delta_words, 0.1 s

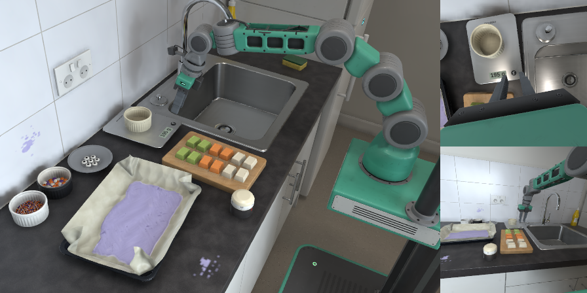R -78 775 1188, -27 96 8, 28 0 96, 30. Camera 867, 5 62 79, 100 -8 0

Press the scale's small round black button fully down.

R right 30 up 33 near 10 tipaway 0 open 36
